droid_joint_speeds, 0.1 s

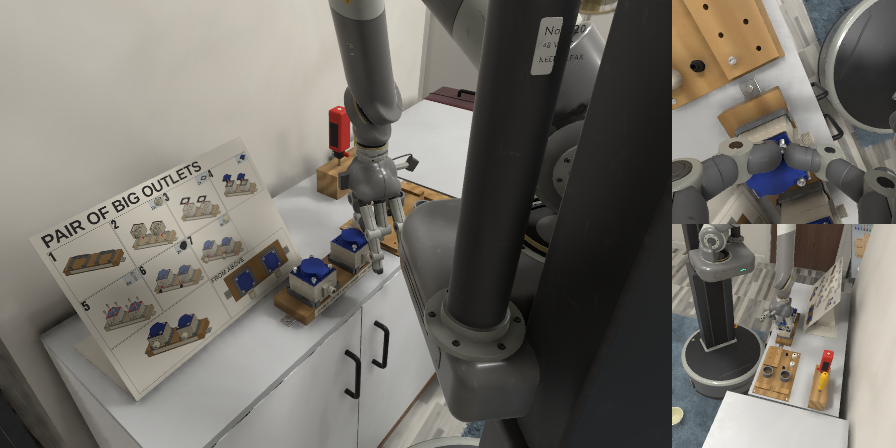R joints -58 41 -36 129 53 31 126, 437 193 94, 0 0 -100, -96 -29 0, 1, tips 0 -14 158, 30 102 173, 0 10 160, -30 100 174. Torso joints 779. Base. Camera -335 336 674, 81 -8 -58, -10 -99 -1

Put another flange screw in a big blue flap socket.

[0.07, 0.07, 0.07, -0.04, 0.08, -0.04, -0.06, 1.00, 0.000, 0.000, 0.000, 0.000, 0.000, 0.000, 0.000, 0.000, 0.000, 0.000, 0.000, 0.000, 0.000, 0.000, 0.000, 0.00]
